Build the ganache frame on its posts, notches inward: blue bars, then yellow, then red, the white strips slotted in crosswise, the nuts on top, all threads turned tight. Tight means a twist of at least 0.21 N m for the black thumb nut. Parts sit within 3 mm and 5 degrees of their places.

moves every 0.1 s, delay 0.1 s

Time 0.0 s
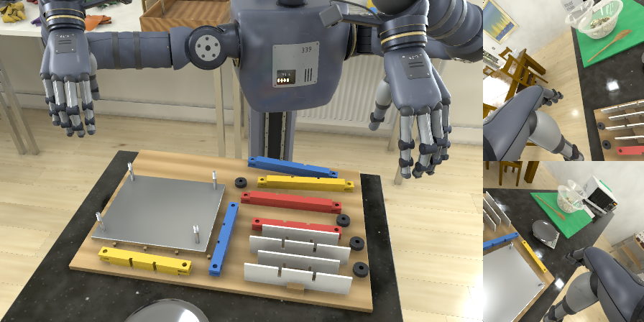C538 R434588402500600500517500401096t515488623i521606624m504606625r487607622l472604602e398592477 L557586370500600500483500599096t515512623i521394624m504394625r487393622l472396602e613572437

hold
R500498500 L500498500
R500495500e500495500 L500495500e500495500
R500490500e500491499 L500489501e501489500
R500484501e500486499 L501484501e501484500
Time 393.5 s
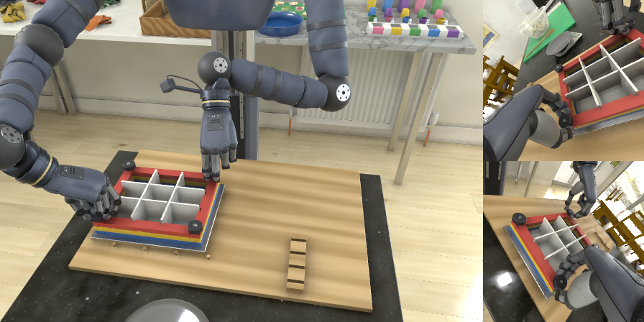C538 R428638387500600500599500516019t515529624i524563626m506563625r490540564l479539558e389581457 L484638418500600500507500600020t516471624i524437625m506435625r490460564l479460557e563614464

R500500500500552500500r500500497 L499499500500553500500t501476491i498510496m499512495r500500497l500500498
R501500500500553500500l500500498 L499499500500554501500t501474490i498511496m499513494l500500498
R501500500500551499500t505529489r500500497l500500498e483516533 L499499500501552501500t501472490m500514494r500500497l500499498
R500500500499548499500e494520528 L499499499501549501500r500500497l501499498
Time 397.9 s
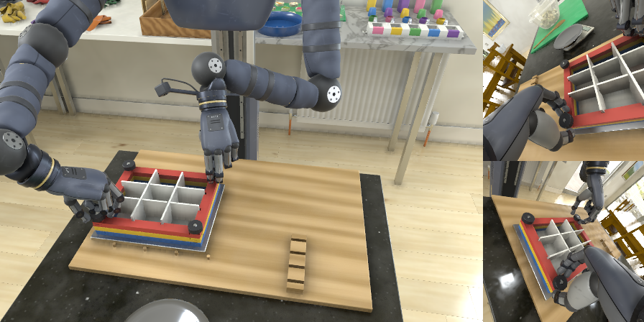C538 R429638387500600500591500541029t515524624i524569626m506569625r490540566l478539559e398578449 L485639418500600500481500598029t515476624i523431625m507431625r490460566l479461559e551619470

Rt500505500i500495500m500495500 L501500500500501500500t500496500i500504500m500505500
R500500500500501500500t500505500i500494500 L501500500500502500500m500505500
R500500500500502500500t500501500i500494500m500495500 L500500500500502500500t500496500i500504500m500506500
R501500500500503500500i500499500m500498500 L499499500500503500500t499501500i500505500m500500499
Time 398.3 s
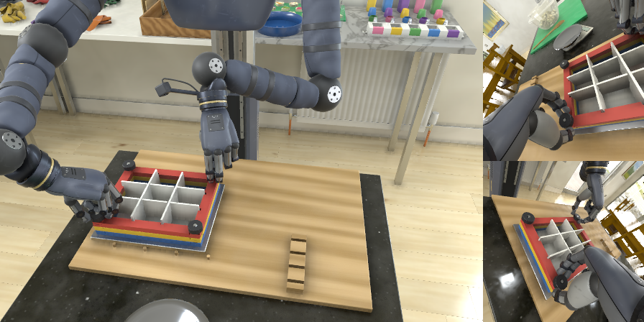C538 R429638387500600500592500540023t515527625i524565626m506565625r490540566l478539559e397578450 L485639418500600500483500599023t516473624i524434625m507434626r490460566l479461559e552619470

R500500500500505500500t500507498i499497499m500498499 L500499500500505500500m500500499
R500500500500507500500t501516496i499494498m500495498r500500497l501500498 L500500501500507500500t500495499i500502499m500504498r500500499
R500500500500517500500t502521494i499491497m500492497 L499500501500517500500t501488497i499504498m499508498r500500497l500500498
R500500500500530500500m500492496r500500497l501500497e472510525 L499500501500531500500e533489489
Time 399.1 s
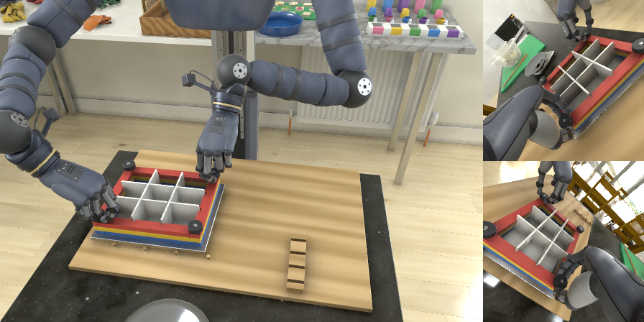C538 R429639387499600500595501468020t514529624i524564625m507564625r490540561l479539555e380585468 L485639418501600499554500584021t516472624i523436625m506436626r490460562l479461556e575608461

R500499500500547499500e486509526 L498500501501547501500r500500497l500500498
R500499500499545499500r500501498l500501498 L498499501501546501500i499504499l500500498
R500499500499545499500 L498499501501545501500t500486496m500507497r500499497l500499498
R500499499500547500500 L497499501501547501500l500499498e500469468
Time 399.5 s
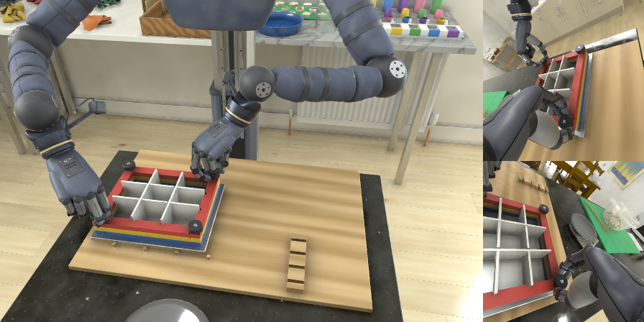C538 R429639387500600500554500416020t515529624i524564625m506564625r490540558l479541553e377590477 L485639418501600500595499530021t516473624i523437625m506437625r490460559l479460554e582596449

R500499499501549500500r499501498l500501498 L497499501500550501500t499483495i500504499e492463461
R500499499500552500500 L497499501500552500500t500481494i500505499m500507497r499499499l500499499
R499499499500555500500 L497499501501554500500t497480494l500499499
R497499499500557500500t509518495m500489496r500502499 L496499502501557500500r500499499
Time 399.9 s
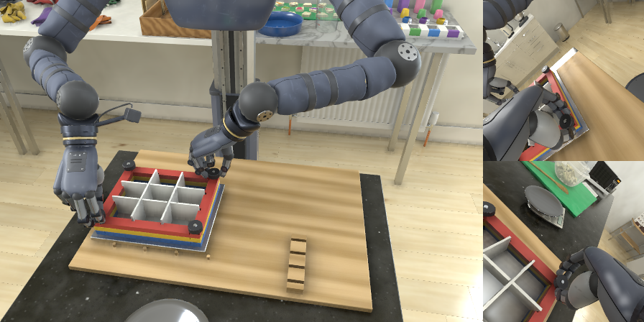C538 R429639387501600500484500401019t509530624i524561625m506566625r490541556l478542551e387599476 L485639418501600499591499459019t519473624i524437625m506439624r490459557l478459552e575585436

R497499499501557501500t513519495i499493498 L496499503501558500500t493481494i499507498r500498499
R496500501501552502500 L496499503501552500500e454489479
R497500501501543501500 L496499504501543499500
R496500503501528501500t505518495i498497499m499487495 L498499505501529499500i499509497m500502499
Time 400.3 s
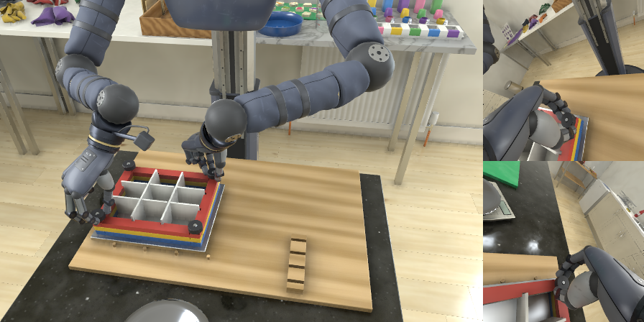C538 R430638386501600499421500439015t518532624i524558624m507566626r490543556l478542551e407605468 L484639418499600500538500407018t516471624i524435625m506441623r490457556l478458551e557581427

R497500505501513501500t500516495i499498499m499485494 L500499505500514499500t500483495i499512497m500502500
R497500506t496513496i499498500m499485494
Rt495512496m499484494 Lt503485496i498513496
Rt495511496m498485494 Lm500502500
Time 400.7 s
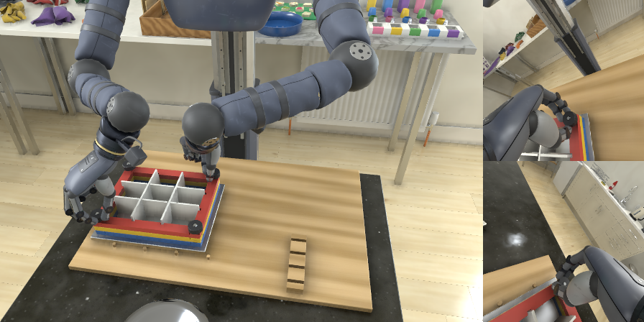C538 R430638385501600498411500454010t521535623i523556624m507565626r490543556l478542551e410605466 L483639418499600500520500402014t512469623i524435626m506443623r490457556l478458551e554580427

Rt498506498i500499499m499493497 Lt501492498i499506498m500501500
Rt501500500i500501500m500501500 Lt499500500i501500500m500499500
Rt500499500i500502500m501502500 Lt500501500i501498500m500497500
Rt500498500i500504500m500503500 Lt500502500i500497500m500496500
Rt499497500i500504500m500503500 L500500503500500499500t500503499i500496500m500495500
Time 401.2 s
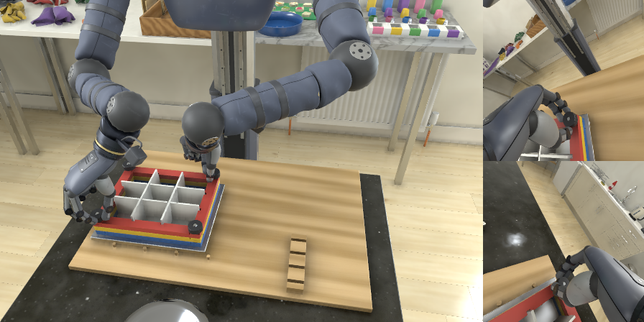C538 R429638386500600498411499455015t523533624i523559625m508567626r490543556l478542551e410605466 L483638418499600500520500402018t512472624i524434626m506442623r490457556l478458551e554580427

Rt495492500i500508500m499506499r500498502l500499502 Lt501505500i500495500m500489501r500501502l500501501
Rt492490500i500510500m499503499r500499504l500499503 Lt503506500i500497500r500503504l501503503
Rt490491500i500511500r500497505l501497504 Lt504505501r500502506l501502505
Rt494495500i500505501m500499500r500499506l501499505 Lt502501501m500497501r500501504l500501503
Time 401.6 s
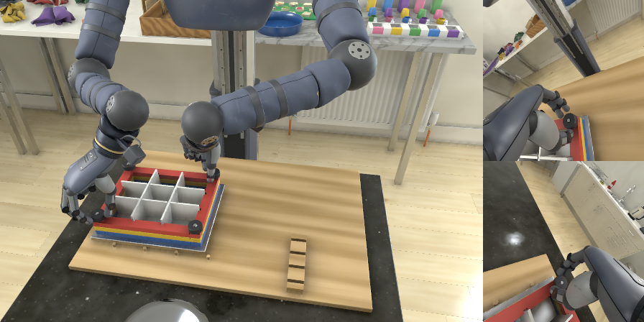C538 R429638387500600499411500455030t518524624i523569625m507572625r490542558l478541553e410605467 L483638419500600500520500402032t513477624i524429626m506432624r490459559l479461553e554580427

Rt498499500i500501500m500499500 L501499500r500500502l500500502
R501498500i500498500r500500504l500500503 L501497500r500500502l500500502
R501493500 L500493500m500499500
R500489500r500500502l500500502 L499489501r500500502
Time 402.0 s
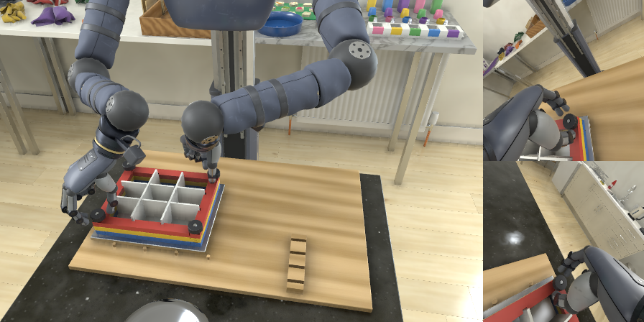C538 R429638387500600500411500455034t515522624i523571625m507571625r490540564l478539558e410605466 L483638419500600500520500402033t515478625i524429626m506430625r490460563l478461557e554580426

R499486500 L500486501r500500502l501500502
R499486501r500500501 L500487500r500500502
R500488500 L500489500r500500502
R500493500 L500492500l500500501
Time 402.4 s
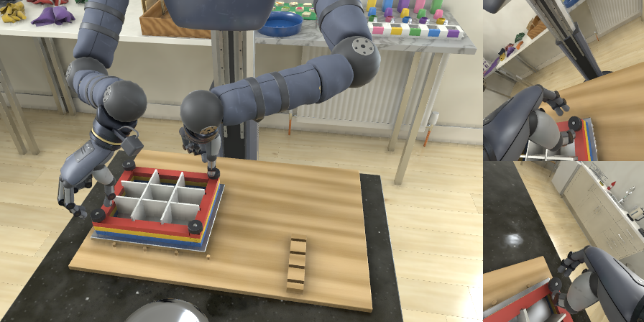C538 R429632387500600499411500455033t515522624i524571625m506571625r490540566l478539559e409603465 L483632419500600500520500402033t515478625i524429626m506429625r490459565l479461559e555578426

R500497500
hold
hold
hold
Lt500501500i499498500m500501500
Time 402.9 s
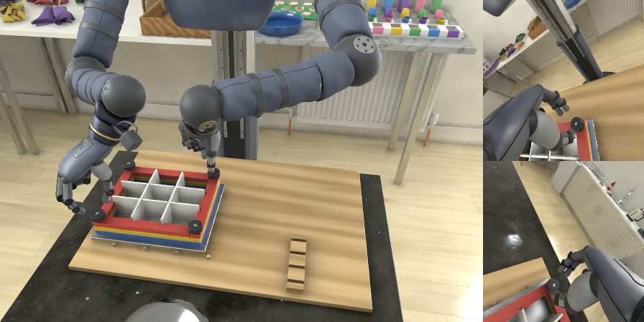C538 R429631387500600500411500455033t515522624i524571625m506571625r490540566l478540559e409603464 L483631419500600500520500402033t515478625i524429626m506429625r490459566l479461559e555578426

Lt500509501i498489502m499510494
Lt500521501i496476501m499522477
Lt500530499i495474499m500525459
Lt500526497i496477496m499515461
Lm500506477
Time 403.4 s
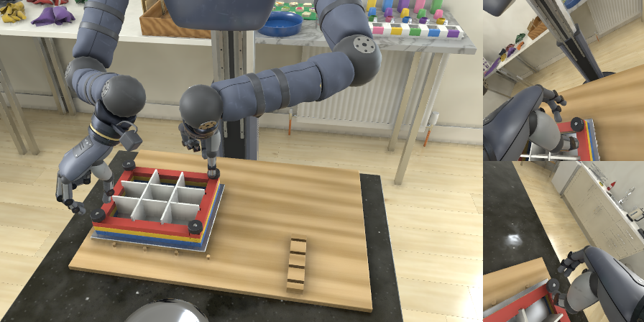C538 R429631387500600500411500455033t515522624i524571625m506571625r490540566l478540559e409603464 L483631419500600500520500402057t515502625i520404626m505454593r490459566l479461559e555578426

Li496494498m501502492
Lm501501494
Lm501500495
Ri500501501
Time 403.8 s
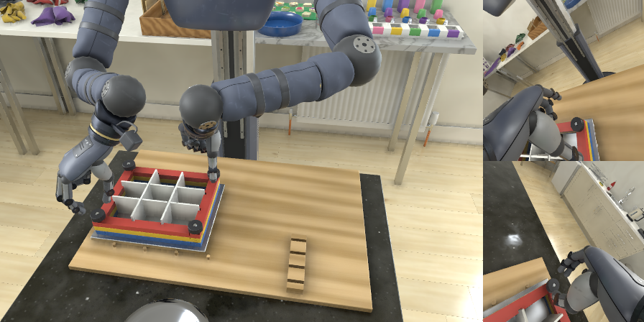C538 R429631387500600500411500455033t515522624i524571625m506571625r490540566l478540559e409603464 L483631419500600500520500402071t515512623i515395624m506457576r490459566l479461559e555578425

Rt500496501i499506502m499495497
Rt500485502i497518502m499483485
Rt500474501i496528500m499473465
Rt501472499i495528497m500480462
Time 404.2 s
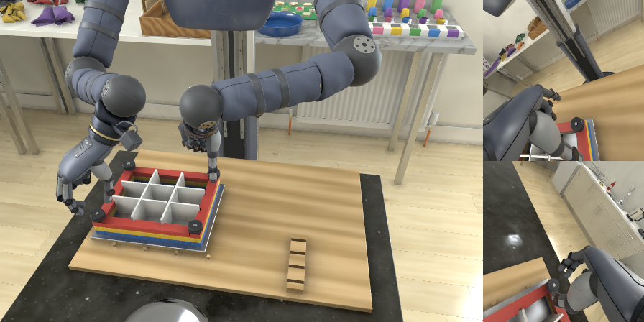C538 R429631387500600500411500455042t515513626i522583627m506559616r490540566l478540559e409603464 L483631419500600500520500402071t515512623i515395624m506457574r490459566l479461559e555578425

Rt500479497i494517496m501491467
Rm501498485
Rt500496499m501498493
Rm500500496
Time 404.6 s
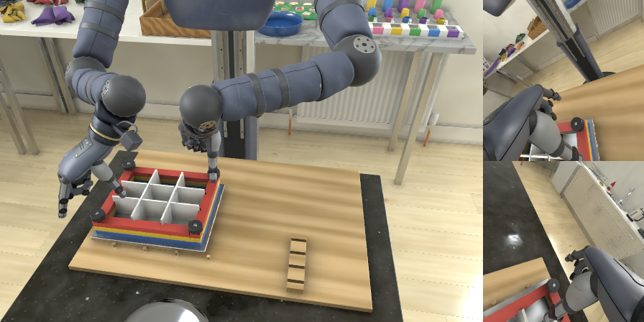C538 R429631387500600500411500455071t515488623i515605624m506543578r490540566l478540559e409603464 L483631419500600500520500402071t515512623i515395624m506457574r490459566l479461559e555578426

hold
hold
R500500501498497499500t500505501i500489502 L500500500500495498500t500489502i500511502
R500500501495492497500t500512502i500482502e485502510 L500500500501489496500t500482502i500518502
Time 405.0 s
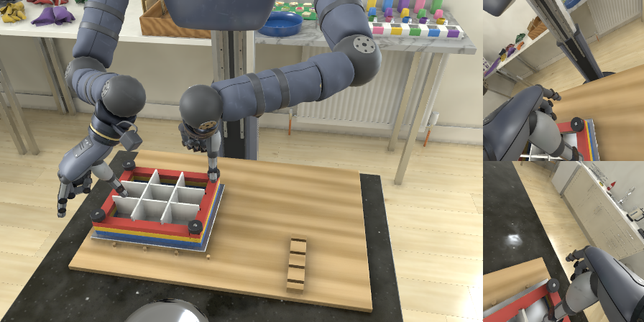C538 R429631387500600499411500454071t515488623i515605624m506544574r490540566l478540559e408603465 L483631419500600500520500402071t515512623i515395624m506457574r490459566l479461559e555578426

R499501502492484494500t500515501i500484501 L499500500503481494500i500516501
R497501502488478491500t500513500i500488500 L499500499504473491500t500489500i500512500
R496501503486472486500t500510500i500489500 L499501498507465489500t500489500i500511500e512501503
R496501502485467482500t500512500i500488500 L500501498509459488500t500487500i500512500
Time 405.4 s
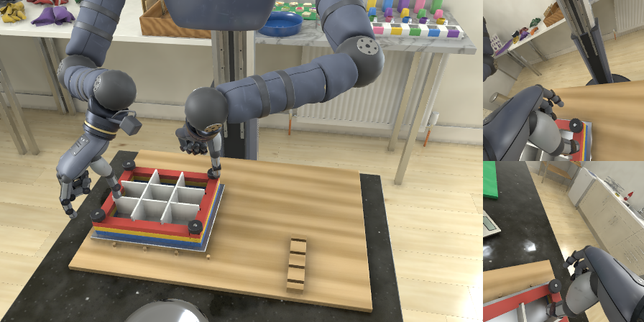C538 R429631387512598487426500433045t515504624i515585625m506544574r490540566l478540559e395605477 L483631419510599506551500414042t515493625i515415625m506457574r490459566l479461559e558579426

R497502501486464480500t500513500i500489500 L501501497511457489500t500489500i500511500
R497502501488464478500i500495500 L501501497512458492500t500491500i500505500
R496501499492469479500t499500500i500499500 L502501497512462494500t500501500i500502500
R495501498495473480500t500502499i500493499m500500499e486490507 L503501497512467496500t501495499i501509499m500500499r500500499l500500499e523504511
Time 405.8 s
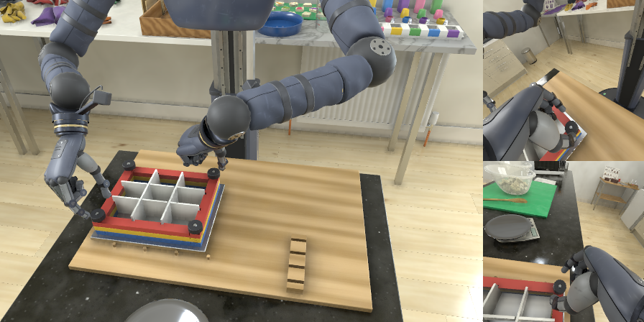C538 R429632388547587486469501405026t515517625i515574626m506544574r490540566l478540559e379600491 L484631418514594531591500459024t515480625i515426626m506457574r490459566l479461559e567581430

R496501496497475481500t500503500i500498500m500500501e506504498 L503501498512469498500t500500499i500502500m500499500r500501500l501500500
R497503496499474481500m500500501e519511486 L504501498512467500500t501491499i501508499m500500499r500500499l500500499
R498503496500473481500t500501500i500499500m500500501e523506472 L505502499512465501500t500499500i499497500m500500501r500500501l500500501
R500503497501475482500t501508499i501492499m500500498r500500499l501500499 L506502498513462502500
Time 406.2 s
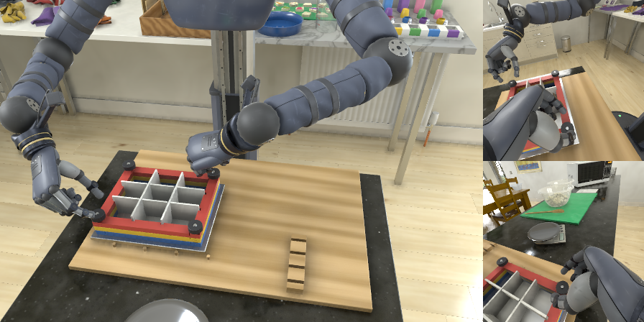C538 R428632387571570506507502400023t515519624i515572625m506543574r490540566l478540559e384602485 L484631418496587550600501507017t515477624i516432625m506456573r490460565l479461559e579583437

R500504497502479485500t500502500i500498500m500500499r500500501l501500500 L506502499514459505500
R500505499502485490500i500503500m500500501 L506502500514457508500t500502500
R500504500501491495500i499505500m500500501r500500501 L506502502513457509500
Ri499503500 L505502502510462509500e529497528
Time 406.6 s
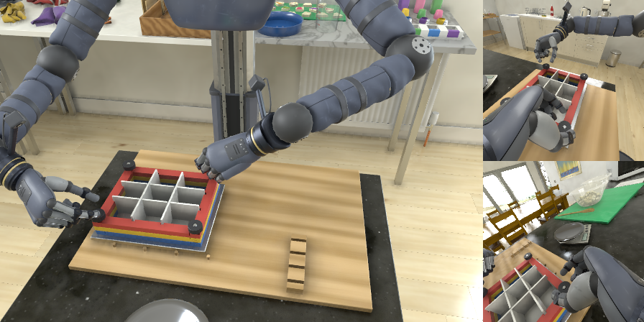C538 R428634387579555528534500406020t515522624i516571625m506543574r490540566l479540559e391599472 L485632418457574552578500563020t515478624i515428625m506457574r490460566l478461560e594585450

R500501501500499500500 L503502503507469509500e520500524
L501501503505473509500e512515532
L500502503505474510500
L501504503504475510500
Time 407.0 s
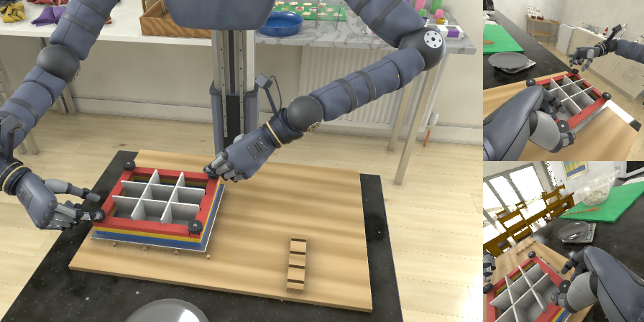C538 R428634387579554530536500407021t515521624i515572625m506543574r490540566l479540559e391599472 L485632418429562533542500591021t515479624i515428625m506457574r490460566l478461560e600591464

L503505502502481507500
L503506500501488503500
L501504499500494501500
hold
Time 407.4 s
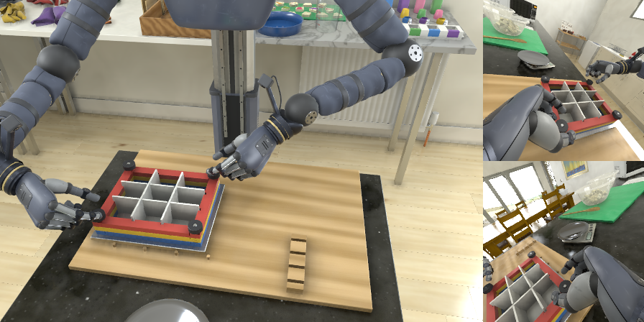C538 R428634387579554530535500407021t515521624i515572625m506543574r490540566l479540559e391599472 L486634418418554516519500598021t515479624i515428625m506457574r490460566l478461560e597601479

hold
hold
R500502500 L500503500
R500505500 L500506500
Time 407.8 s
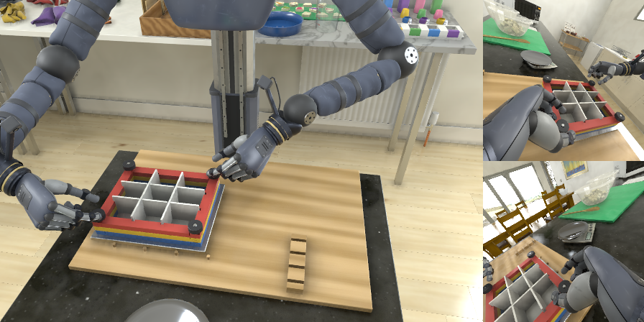C538 R428634387579554530535500406021t515521624i515572625m506543574r490540566l479540559e391599472 L486634418417554515519500598021t515479624i515428625m506457574r490460566l478461560e597602479

R500509500 L501510499501500500500
R500511499 L502512499
R500510499 L502510499
R501507500 L501508500
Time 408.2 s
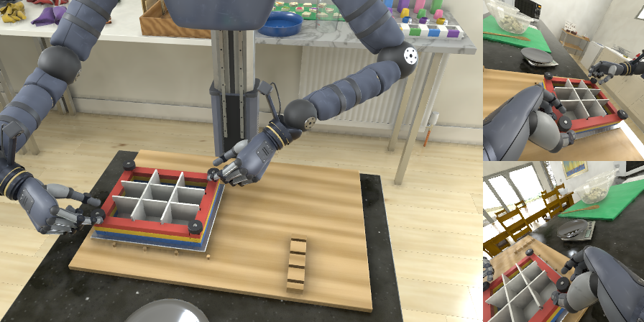C538 R428638387579554530535500406021t515521624i515572625m506543574r490540566l479540559e393599470 L486638418417554516519500598021t515479624i515428625m506457574r490460566l478461560e597602478

hold
R500501500
hold
hold
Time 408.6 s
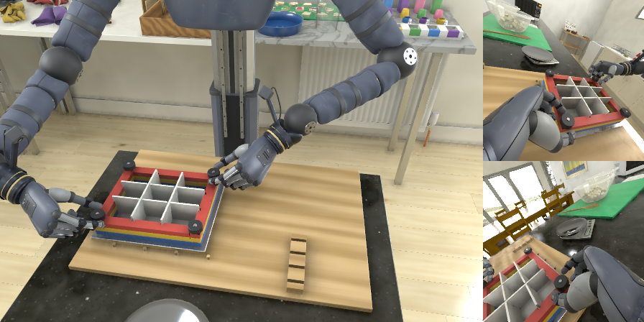C538 R428639386579554530535500406021t515521624i515572625m506543574r490540566l479540559e393599470 L486640418417554516519500598021t515479624i515428625m506457574r490460566l478461560e596602478

Rt500505500i500496500 Lt500496500i500503500
R499500501 Lt500495500i500504500
R499501501500501500500t500505500i500495500 L501500500499501500500i500504500
Rt500505500i500495500 Lt500496500i500504500
R500500500i500495500 Li500504500
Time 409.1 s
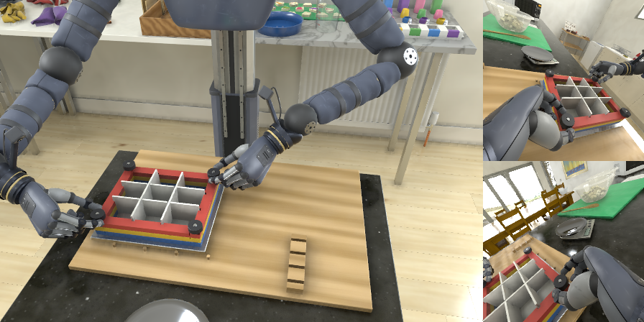C538 R428640387579554529535500406014t516526624i515568625m506543574r490540566l479540559e393599471 L487640418417554516519500598015t515474624i515432625m506457574r490460566l478461560e597601478

R500499500500501500500t499500500i500498500 Lt500497500i500504500
Rt501514496i502486496m500500499r500500498l500500499 L500500500500501500500t500501500i500501500
R500500500500502500500t503529489i505473489m500500497r500500497l500500497 L499499500500502500500t501486496i502514496m500500498r500500498l501500498
R500500500500506500500t505539481i507463481 L498499499501506500500t503471490i505528489m500500497r500500497l501500497
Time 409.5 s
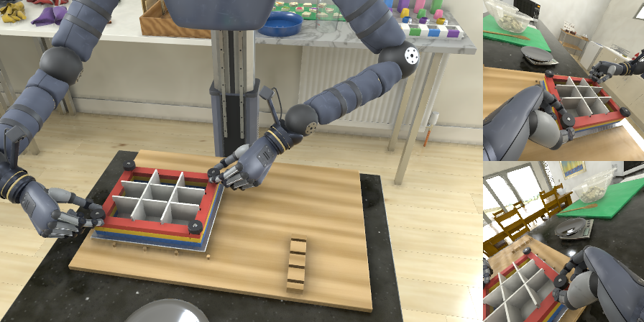C538 R428640387579554528534500406011t515528624i516566625m506543573r490540565l479540559e393600472 L487640418418554517520501598013t515474624i515434626m506457574r490460566l478461560e597600476

R499499501500509500500t504538482m500500497r500500497 L498499499500509500500t504462483i507537482m500500497
R498498501500510499500m500500497r500500497l500500498 L498499499500511501500m500500497r500500497l501500497
R497499500499511499500t505537483m500500497l501501498 L498499500500511501500t504462483i503536481m500500497r500500497
R497500500499510500500t507536483m500500497r500500497l501501498 L498499500500509500500m500500497l501500497
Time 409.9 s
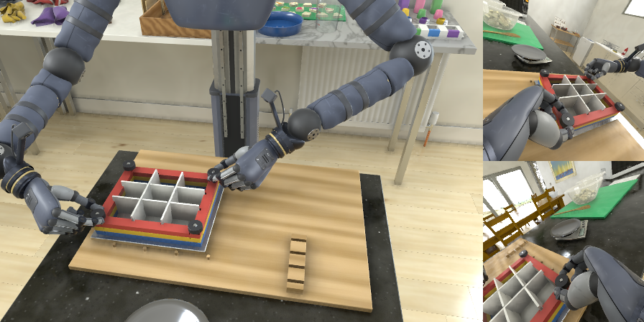C538 R428640387582554519522501403008t514530624i516564625m506543569r490540562l479540556e391604480 L486639418420553528533500594010t515471624i516436625m507457570r490460563l479461556e600587459

R497500500500508500500i506465482m500500497r500500497l500501498 L499500500500507499500t504465485i506532485m500500497r500500497
R497500499500507500500 L500500499500506499500t505461481i507535482m500500497l500500498
R496500499499506500500m500500497r500501497l500500498 L500500500501505499500m500500497r500499497l500499498
R496500499499504500500 L501500500m500500497e492479480
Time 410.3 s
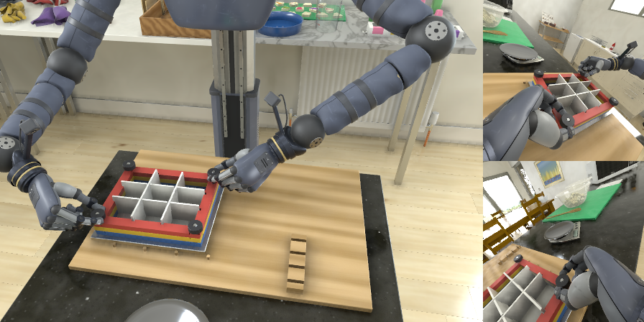C538 R429640387583554511513500401008t513531624i516565625m506543566r490540559l479541553e390606484 L486640417423554534541501591011t517472624i515437624m507456567r491460559l479461554e597573444

Rt508536483m500501498l500501498 Lm500500497r499499498e495488489
Lm500499498r499499498l500499499
Rm500501499r499501499
L498500501500501500500t504468486i506531486m500499499l500499499
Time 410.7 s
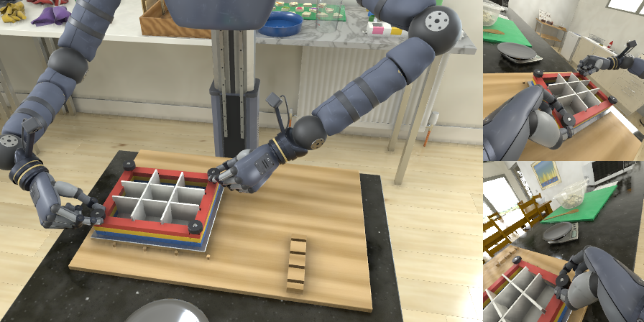C538 R429640387584554510512500401008t513531623i516565625m506544564r491541557l478542551e390606485 L487639417424554536542500591009t515471624i515436625m507456563r490459557l479460552e596570442

Rt508531487i505468486 Lt502477492i503522492m500499499r500499499
Rt503514496i502486496 Lt501490497i502510497
Rt497499500i500502501r501499500 Lt500501500i501500500m500501501r500500501l500500501
R494499499t496498500i500504501 Lt500502500i500499500m500501501r500501501
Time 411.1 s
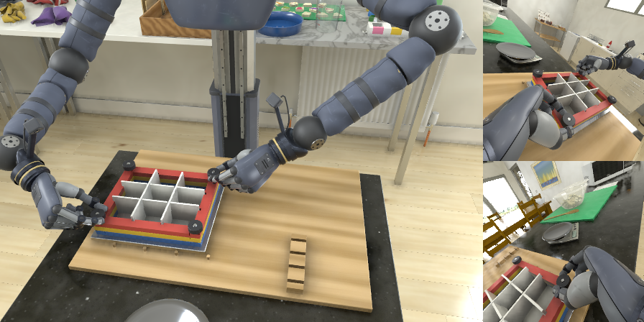C538 R429640387584554509511500401008t517530624i516563625m506545563r490542556l478542551e390606485 L487639417424554536543500590011t515471624i515435625m507455562r490458556l478459551e596570441

Rt497498499i500505500 Lt500503500i500498500
Rt498498499i500505499 Lt500503500i500497500
Rt500495500i500505500m500499504r499500503l500499503 Lt500505500i500495500m500501504r500500502l501501502
Rt500495500i499502500m500499507r500499504 Li500495500m500500506r500500504l501501504
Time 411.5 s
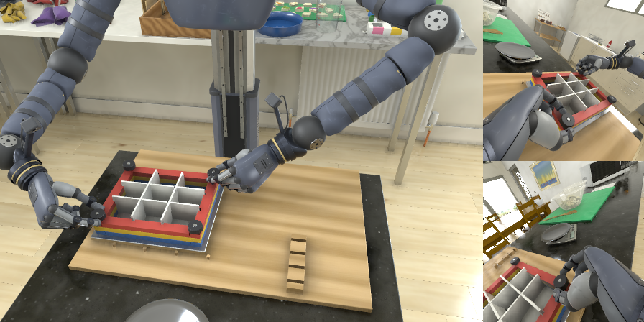C538 R427640387584554508510500400016t514526624i516570625m506545563r491541556l478542551e390606485 L486640418424554536543500590016t515475624i515432625m507456563r490459557l478459552e596570441

Rm500498507r500500507l501498506 Lt500502500i500499500m500500506r500501503l500500504
R500500500500499500500t501499501m500500506r500500505 L500500500500499500500m499500506r500500502l500500503
R500500500500498500500m500500504r500499503l500500503 L499500501500498500500m499500505r500500502l500500502
R500500500500496500500r499500502l500500502 L494500503500497501500t500499500m500501503r500500502l500500502e508528524
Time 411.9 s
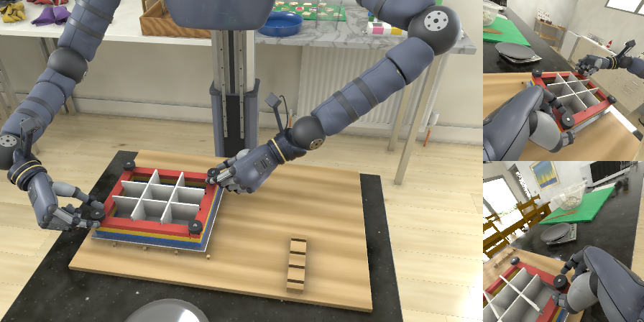C538 R427640387584554509511500401020t514522624i515571625m506543572r491540563l479540557e390606484 L486640417424554536542500591020t515478624i515429625m506457571r490459561l478460556e596572443

R500500499500495500500t500501500m500501502r500500502l500500502 L494499503500496501500m500500502r500500502
R500499499500495500500 L503500501500495499500r500500502l500500501
R500500500500495500500 L506500500500494499500r500500502e505536543
R500500500500495500500l500499501 L504500500500494500500r500500502e501530536
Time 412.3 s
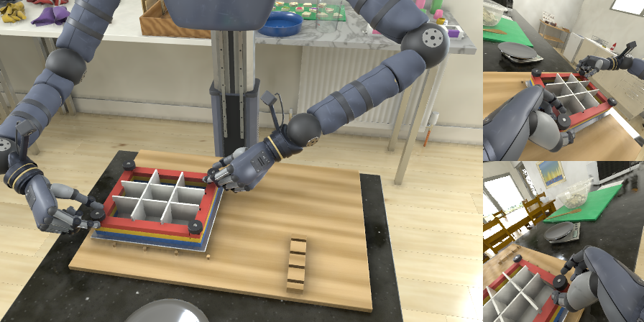C538 R427640387583554515518500402019t515523625i515571625m506544574r490540565l479540559e391604480 L486639418422554531537500593019t515477624i515429625m506457574r490459564l478460558e600588459

R500500499500494500500 L501500500500493501500r500500502l501501501
R500500498500490500500 L499499500500490501500
R501500498500486500500 L501500500500486500500
R501500499500490500500 L502500500500489500500
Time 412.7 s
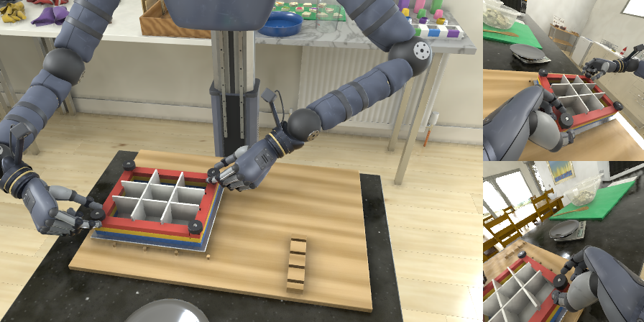C538 R427640387581554525530500404019t515523625i515571625m506544574r491540566l479539560e393600472 L486639418418554522525500597019t515477624i515429625m506457574r490460566l479461559e597601476

hold
R500500500 L500500499
hold
L500500500
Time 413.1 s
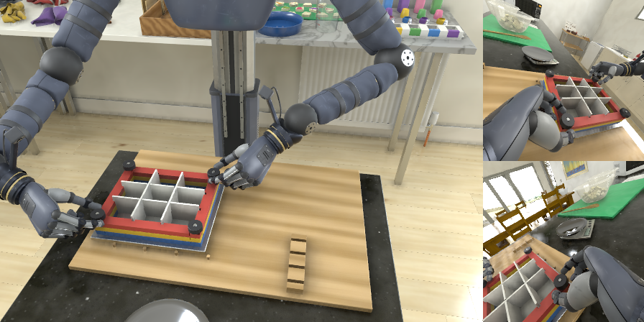C538 R428640387579554530535500406019t515523625i515571625m506544574r491540566l479539560e393599470 L486640418417554516518500598019t515477624i515429625m506457574r490460566l479461559e596604480

hold
Rt500505500i500496500 Lt500497500i500503500
Lt500496500i500504500
R499500500t500505500i499495500 Li500504500
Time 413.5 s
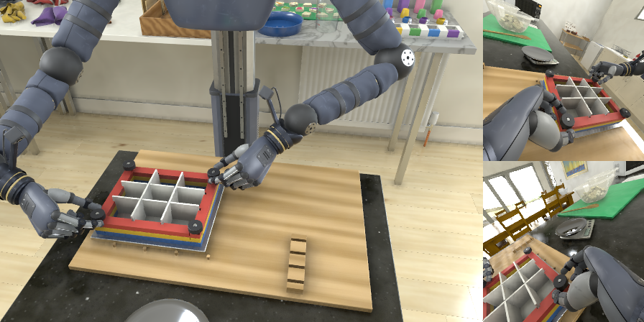C538 R428640387579554530535500406015t515526625i516568625m506544574r491540566l479539560e393599470 L486640418417554516519500598016t515475624i515431625m506457574r490460566l479461559e596603480

Rt500501500i500495500 Lt500497500i500504500
R499500500500501500500i500499500 L500500500500501499500t500497500i500504500
Rt501516496i502486496m500500499r499500499l500501498 Lt500501500i500505500
R500500500500501500500t503531488i505472488m500500497r500500497l501500497 L499500500500501500500t501487497i502513496m500500499r500500499l500500499
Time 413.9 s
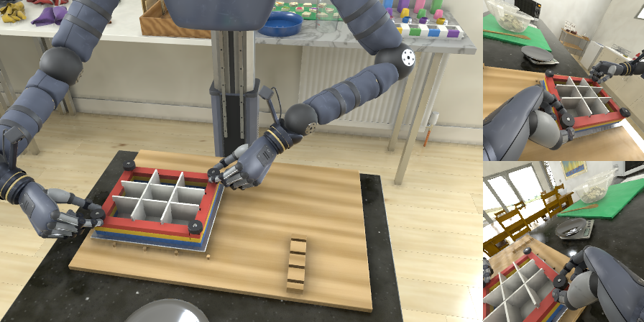C538 R427640387579554529535500406012t515527625i515566626m506544574r490540565l478539560e393600470 L487640418418554516519500598013t515474624i515434626m506457574r490460566l479461559e596603480

R500499500500501500500t505540481i507463481 Lt502472490i504527489m500500497r500500497l500500497
R499499500500502500500m500500497r500500497l501501497 L500500501500502500500t505461482i507536481
R499498499500506500500t504537482m500500497r500500497l501500497 L499499500500506500500i507535482m500500497r500500497
R497499500500510500500m500500497 L499500499500510500500i508537481m500500497r500500497l501499498
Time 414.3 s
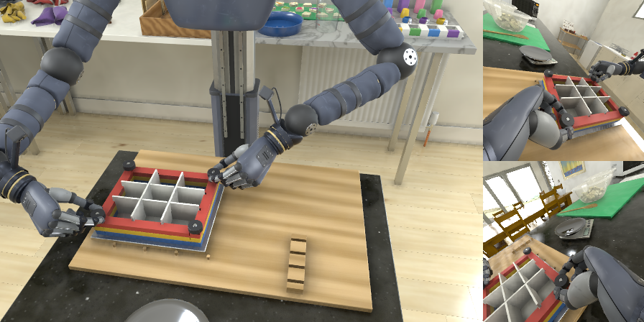C538 R428639387580554526531500405009t514530624i516564625m506544570r490540562l479540556e392601473 L486640418418554520523500597009t515470624i515435625m506457571r490460563l479461557e597600475

R496500500500511500500m500500497r500500497l500500498 L498499499500511500500m500500497l501499498
R496501499500511500500t508536483m500500497l500500498 L498499499500511500500t504463483m500500497r500500497l501499498e507462455
R495500499500510500500 L499499500500509500500m500500497r500500497l500500498e503466461
R495500499499508500500m500500497r500501498l500501498 L499500500500507500500e500477474
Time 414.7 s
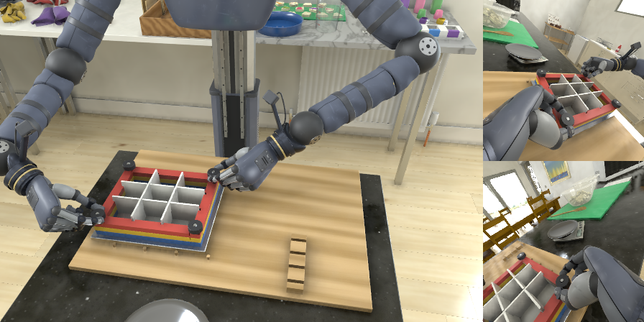C538 R429639387583554515518501402008t513530624i516564625m507544566r491540559l479539553e391605481 L486640418422554531537501593010t517471624i515436625m506457567r490460560l479460554e600587458

R495501499499507500500e494502511 L499500500500506499500m500500497r500499497l500500498
R495500499500506500500 L499499500500505499500
R495500499500505500500t509536482i506465482m500501498r499501499l500501499 L499499500501504500500e498512510
Lt500462482i507536482m500499498r499499499l500499499
